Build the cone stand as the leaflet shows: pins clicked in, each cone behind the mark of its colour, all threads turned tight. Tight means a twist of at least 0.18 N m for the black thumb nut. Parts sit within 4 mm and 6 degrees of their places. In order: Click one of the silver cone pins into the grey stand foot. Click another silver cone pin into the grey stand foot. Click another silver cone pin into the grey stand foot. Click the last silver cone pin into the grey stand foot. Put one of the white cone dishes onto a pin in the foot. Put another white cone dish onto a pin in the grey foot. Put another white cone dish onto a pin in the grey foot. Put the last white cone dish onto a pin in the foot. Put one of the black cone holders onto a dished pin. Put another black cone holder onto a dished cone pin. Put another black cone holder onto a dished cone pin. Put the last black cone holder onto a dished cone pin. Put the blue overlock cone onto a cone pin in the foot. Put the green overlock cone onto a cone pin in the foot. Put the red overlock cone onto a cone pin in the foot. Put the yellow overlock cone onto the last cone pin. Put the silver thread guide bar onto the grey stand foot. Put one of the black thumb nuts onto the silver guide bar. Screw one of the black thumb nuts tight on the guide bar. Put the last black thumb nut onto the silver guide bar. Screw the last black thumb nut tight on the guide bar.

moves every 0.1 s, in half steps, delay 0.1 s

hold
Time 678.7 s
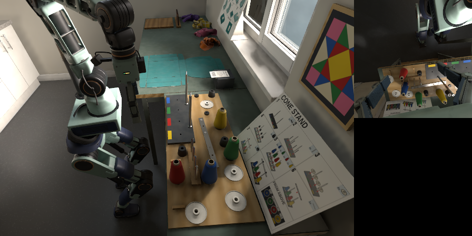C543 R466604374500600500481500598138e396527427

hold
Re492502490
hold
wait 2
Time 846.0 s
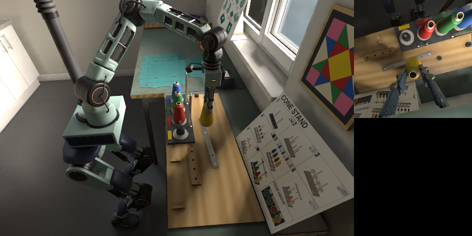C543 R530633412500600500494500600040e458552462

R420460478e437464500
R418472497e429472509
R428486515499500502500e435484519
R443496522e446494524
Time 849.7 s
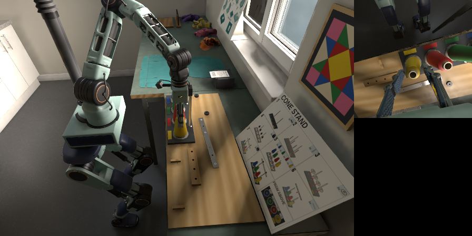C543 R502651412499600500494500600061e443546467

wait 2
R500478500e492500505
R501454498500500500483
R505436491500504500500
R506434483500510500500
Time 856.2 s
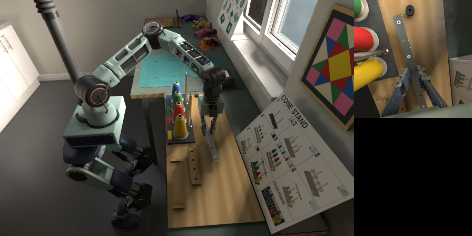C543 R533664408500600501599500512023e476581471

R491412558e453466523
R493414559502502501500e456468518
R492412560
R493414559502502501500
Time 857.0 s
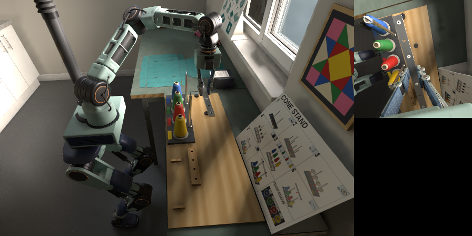C543 R530626434500600501600500508023e457567480

R460438555502502501500
R446464542502502501500
R441492528e445498525
R449504518e455506524
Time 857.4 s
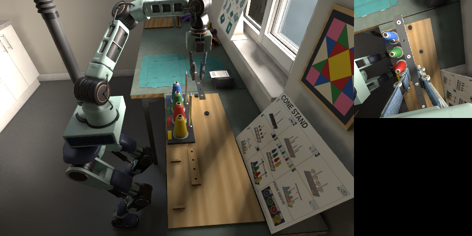C543 R520615444500600501600500506023e445563483

R462504512
R477502507
R488502504
R495502501
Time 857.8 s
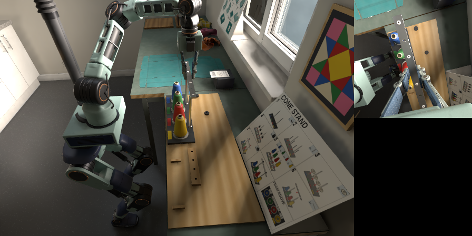C543 R513616447499600501600500506023e437564487

hold
R500498500500502500500
hold
R500500500500500500500
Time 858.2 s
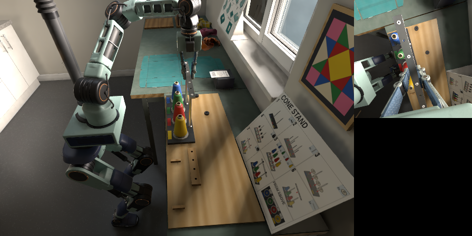C543 R513616447499600501600501505023e436564487

hold
hold
R500498500
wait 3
R498506499
R497514498
R498516499498500499500
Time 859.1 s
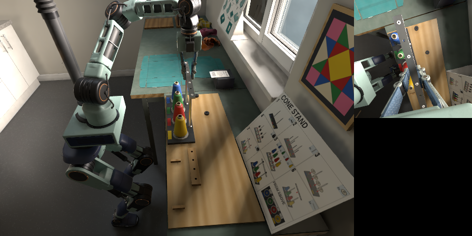C543 R512617447499600501600501506023e436564487

R498512499
R500512500
R500512500
R500514500
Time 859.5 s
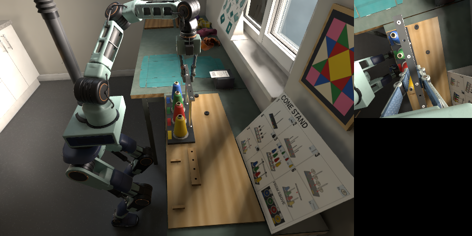C543 R512620447499600500600501506023e436565489

R500516500
R500514500
R500508500
R500504500
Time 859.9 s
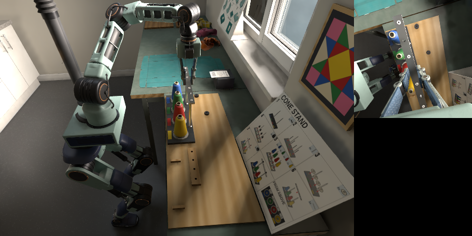C543 R512624447500600500600500506023e436566489

hold
hold
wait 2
R500500500500500500518
hold
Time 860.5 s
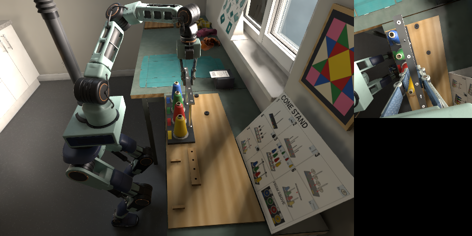C543 R512624447499600500600500506023e436566489

hold
hold
hold
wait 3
R503476499
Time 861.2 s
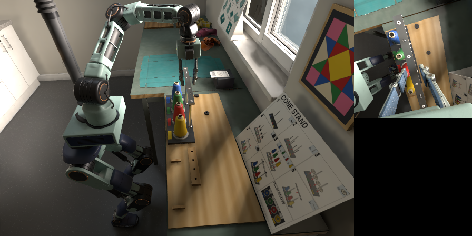C543 R512624447499600500600500506041e436566489

R506454501500498500500e506488490
R515460502500486500500
R528478503500474500500
R536492506500466500500
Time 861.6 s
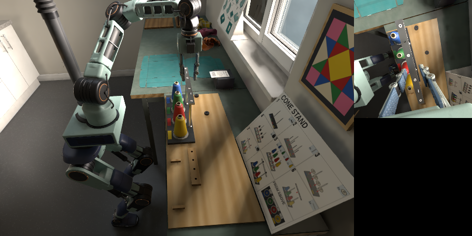C543 R514617447500600500600500510041e437564487

R539496505500464500500
R541500506500462500500
R543500507503462499500
R541502506503464499500e528496484
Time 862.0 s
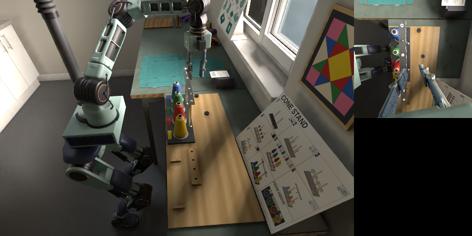C543 R522616448499600500593501536041e443561482

R536504506501464498500e526502488
R534510506501464498500
R530514504501466498500
R531526502501470498500
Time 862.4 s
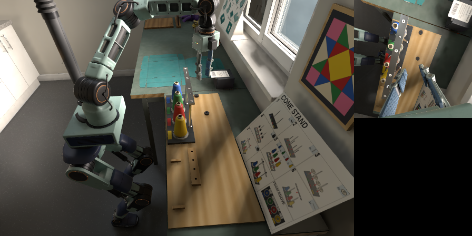C543 R531617449499600501579500561041e449560479

R530542504501474498500
R523570504500484500500e520526510
R515596502e517538522
R509610501e512540526
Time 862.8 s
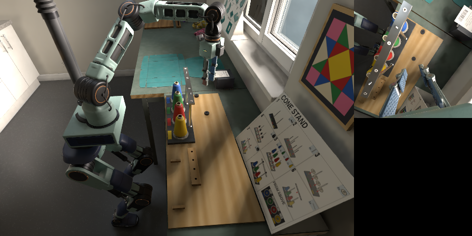C543 R537627450499600501566500575041e454563478

R503606499e509538524
R499594497e506536520
R498578499e505530515
R498558499e505522510
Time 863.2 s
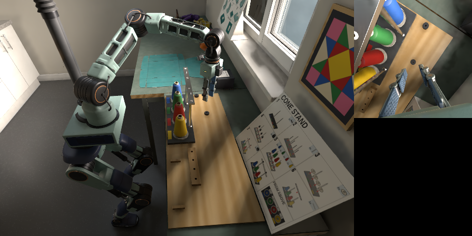C543 R538650450499600501566500575041e457572483

R500542500
R500528500
R500516500
R500506500
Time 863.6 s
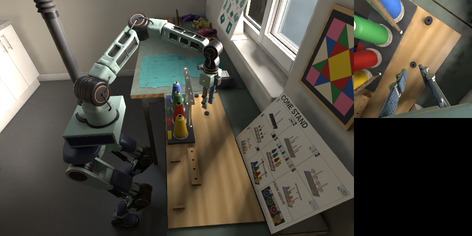C543 R538660450499600501566500575041e459576484

R500502500
hold
hold
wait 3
R500518500
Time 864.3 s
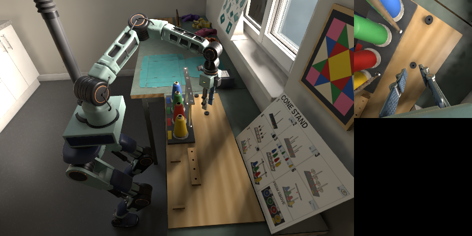C543 R538661450499600501566500575041e459576484

R499536502
R500544500
R500544500e507526509
R500538500
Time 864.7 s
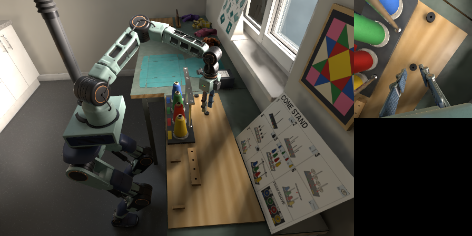C543 R538668450499600501566500575041e460578485

R501528503498500499500
R500516500
R500510500
R500504500
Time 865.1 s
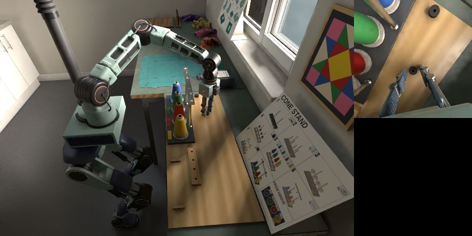C543 R538674450499600500566500575041e461582486

hold
R500500500500500500479
hold
hold
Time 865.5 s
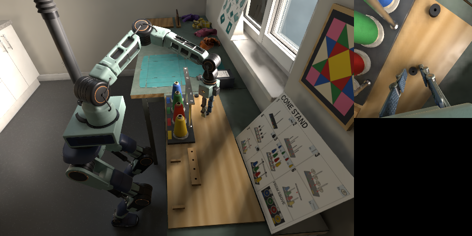C543 R538675450499600500566500575041e461582486

hold
hold
hold
R500498500500500500492
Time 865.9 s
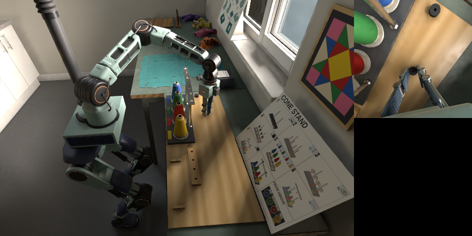C543 R538675450499600500566500575026e461582486

hold
hold
hold
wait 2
R500476500
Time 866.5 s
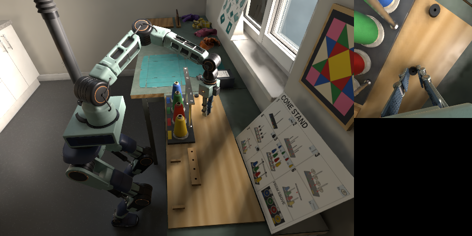C543 R538675450499600500566500575025e461582486

R500448500
R499422502e486468492
R501406503e486464489
R500396500e486458485
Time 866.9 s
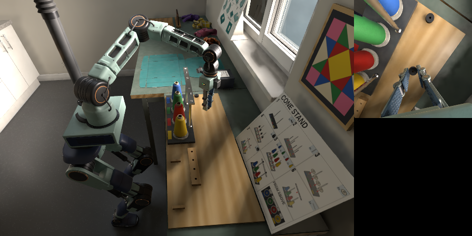C543 R538661451500600500566500575025e459577485

R501394498e488458481
R502392501e490460478
R499392502e493462477
R495394504e493464477
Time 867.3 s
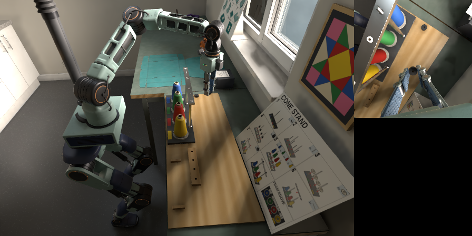C543 R538638450500600500566500575025e455568481

R491398507502498501500e490464478
R487424511502490501500e484470484
R482450515500482500500e480476490
R483474513500472500500e481482493
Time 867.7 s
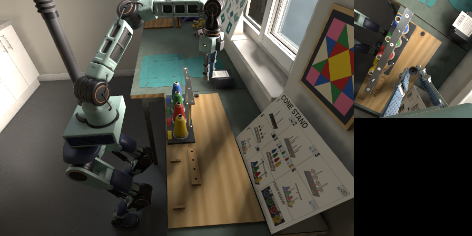C543 R536618452499600501563500578025e452560477

R489488507500466500500e488484493
R494496506500464500500e492486493
R494496506500464500500e492488493
R491494507500464500500
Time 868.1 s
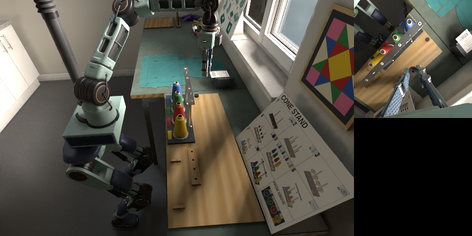C543 R533615454499600501540500591025e449557475

R490494505500466500500
R490496505500464500500
R491496507500464500500
R491496507500464500500
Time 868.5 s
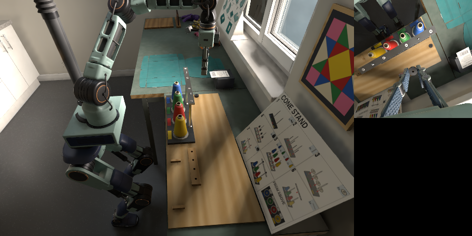C543 R531614455500600501514499599025e446553474

R490498508500464500500e489490496
R489498507500464500500e488490497
R489498510500464500500
R489498507500466500500
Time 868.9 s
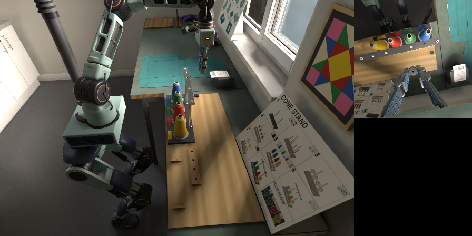C543 R529614457499600501486499599025e443551472

R489498507500464500500
R488498509500464500500
R488498509500464500500
R488500509500464500500e487490494
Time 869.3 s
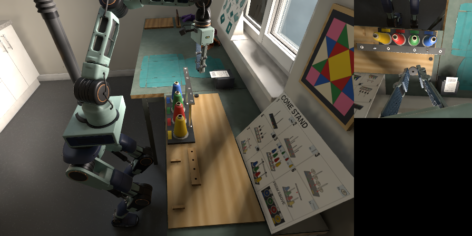C543 R526613459499600501460499591025e440547470

R488500509500466500500e487492494
R487500511500466500500e486488489
R488500509500464500500e487488487
R488500509500464500500e487488487
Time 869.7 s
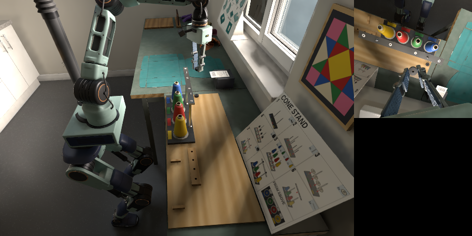C543 R524613461499600500437499577025e436544468

R488500509500464500500e487488487
R487500506500464500500e489486487
R488500509502464501500e489486487
R488500509500466500500
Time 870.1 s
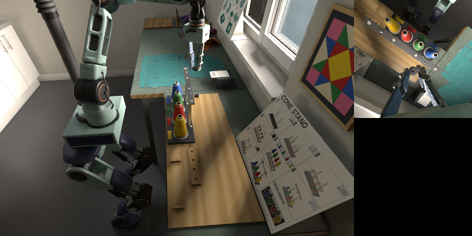C543 R521613463499600501418499557025e433542465

R490500508500466500500
R489500507500464500500
R489500507500464500500
R489500507500464500500
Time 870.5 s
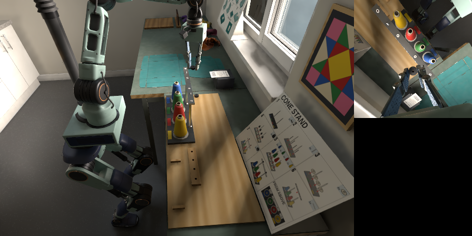C543 R518614464499600501405499532025e431539461

R491500507500464500500e493494489
R491500507500464500500e493494489
R491500507500464500500e495492485
R491500507500464500500e495490485
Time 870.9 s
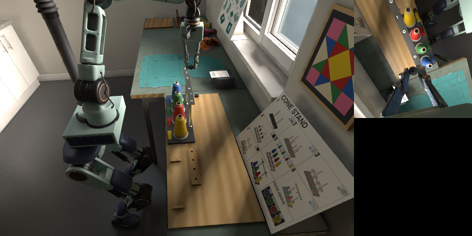C543 R516614466499600500400499505025e430537458

R492500505502464501500e495492485
R492500505500466500500
R493500503500468500500
R494500506500470500500
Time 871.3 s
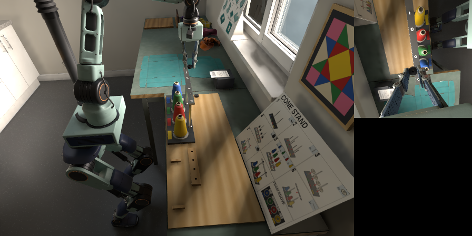C543 R515614467499600500402499478025e429535455

R494502506500476500500
R485504510500486500500
R477506514501494498500
R484510511
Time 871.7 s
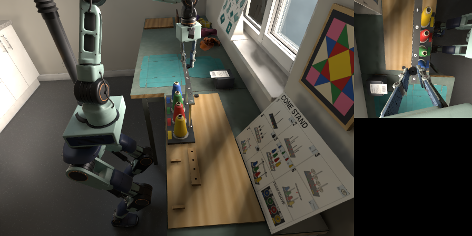C543 R512614469499600500407499464025e428534452

R495510504
hold
R500502500
hold
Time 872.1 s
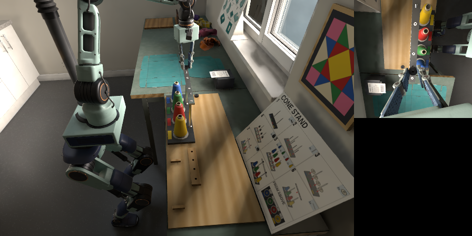C543 R511616470500600501407500463025e426533451

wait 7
R501502498
R501506498
R502508497498500499500
R500508496
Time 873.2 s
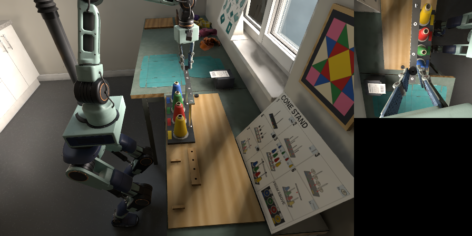C543 R511617470500600501407500463025e426533451

R499508497
R500510500
R500510500e500504512
R500510500e500504512
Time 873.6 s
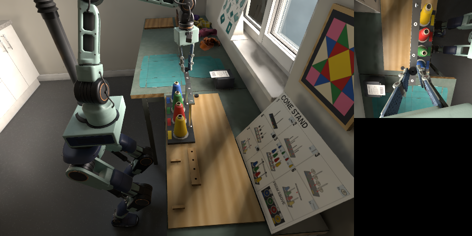C543 R511619469500600500407500463025e426533452

R500510500
R500510500
R500508500
R500500500
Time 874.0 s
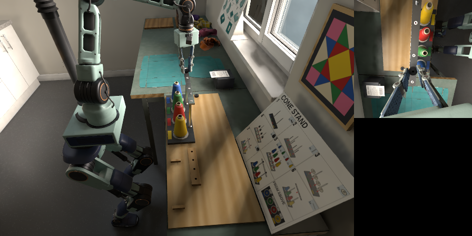C543 R511620469500600500407500463025e426534453

hold
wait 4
R501500498500544500506
R501500498500588500500e491514534
R501500498500606500500
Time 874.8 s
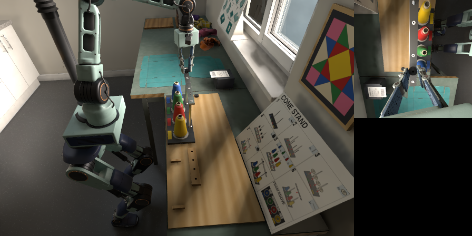C543 R511620469500600500403500475026e426534454

R501500498498600499500e489522545
R501500498498576499500
R501500498500550500500
R501500498500536500500
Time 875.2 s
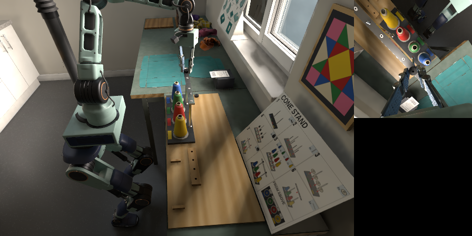C543 R511621469500600500410500544026e424538463

R501500498498534499500e497514521
R501500498498534499500
R501500498500540500500
R502500497500564500500e498522534
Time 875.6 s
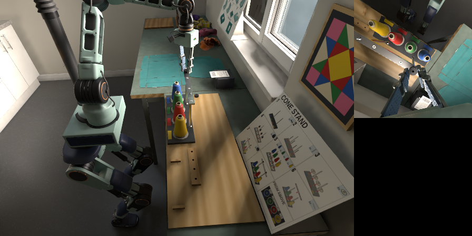C543 R511621469500600500426500567026e423541466

R502498497498590499500
R502498497498602499500e498540550
R502498497499604497500
R502498497499606497500e502544550
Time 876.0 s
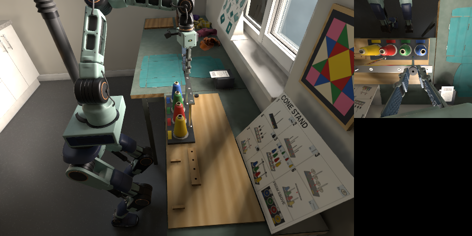C543 R511621469499600500478500597026e423547475

R502498497498602499500
R502498497498576499500
R503498495498548499500
R503498495498536499500e504522516
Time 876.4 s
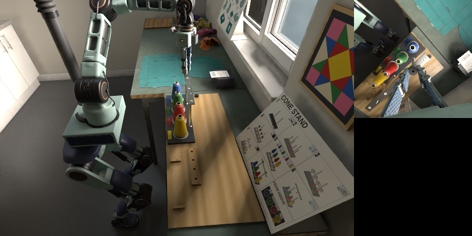C543 R511621470500600500546500589026e424555483

R503498495500536500500
R503498495498536499500
R503498495499540497500
R502498497499564497500e505530522
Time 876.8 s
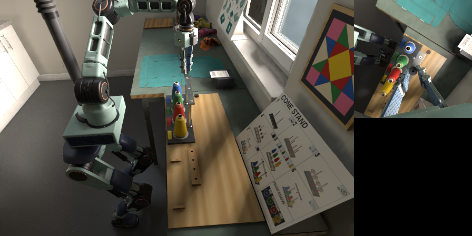C543 R511621470499600500569500572026e425558486

R499498497500590500500
R501498498500602500500e516546531
R501498498500604500500
R501498498500604500500e507518511
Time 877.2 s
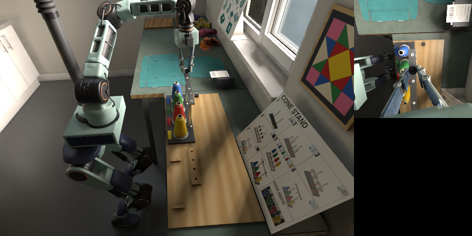C543 R511621469500600500598500519024e427566492

R503498499500604500500e500500500
R503498499501604498500e502504501
R503498499499604497500e498500499
R503498499499606497500e500500500
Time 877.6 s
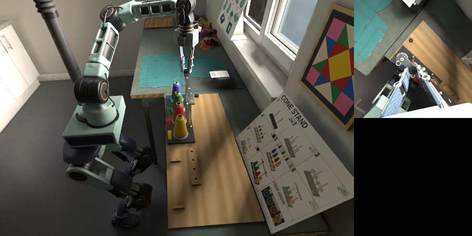C543 R511621469500600500583500444024e428569493

R504498498501598498500e500498500
R504498498501560498500
R504498498499522497500
hold
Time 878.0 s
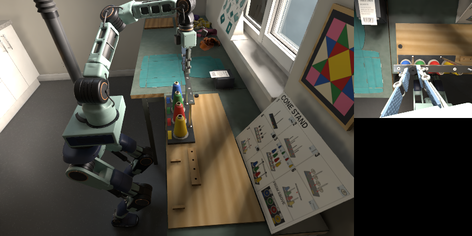C543 R510621469499600500531500405024e428569493

hold
R500500500500500500500
hold
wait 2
R504500498500452500510
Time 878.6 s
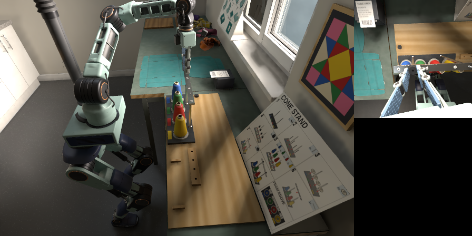C543 R510621470500600500528500404024e428569494

R505498496498406499500
R504498498498390499500e487456471
R500500500500390500500
R501500503500390500500
